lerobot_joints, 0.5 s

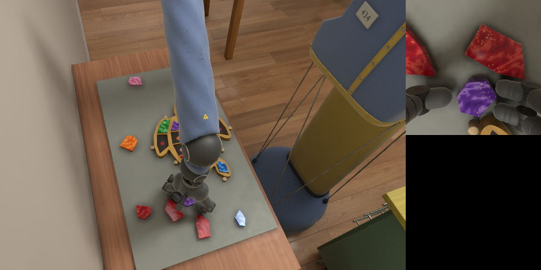R joints 99 3 -127 93 -54 5 -127, 725 90 880, 2 -3 -100, 59 -80 3, 49, tips 0 -37 160, 15 35 161, -15 35 161. Torso joints 825. Camera 886 384 1813, -28 -46 -84, -91 42 8
{"j1.pos": 98.6, "j2.pos": 3.2, "j3.pos": -127.4, "j4.pos": 92.9, "j5.pos": -54.3, "j6.pos": 5.4, "j7.pos": -127.4, "grip.pos": 32, "thumb_x.pos": 0.0, "thumb_y.pos": -36.6, "thumb_z.pos": 160.1, "index_x.pos": 15.2, "index_y.pos": 35.3, "index_z.pos": 161.1, "middle_x.pos": -15.2, "middle_y.pos": 35.3, "middle_z.pos": 161.2, "t1.pos": 824.9}

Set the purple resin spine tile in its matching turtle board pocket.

{"j1.pos": 98.8, "j2.pos": 3.4, "j3.pos": -127.6, "j4.pos": 93.2, "j5.pos": -54.0, "j6.pos": 5.3, "j7.pos": -128.3, "grip.pos": 26, "thumb_x.pos": 0.0, "thumb_y.pos": -31.6, "thumb_z.pos": 159.1, "index_x.pos": 15.2, "index_y.pos": 30.3, "index_z.pos": 160.1, "middle_x.pos": -15.2, "middle_y.pos": 30.3, "middle_z.pos": 160.2, "t1.pos": 825.0}
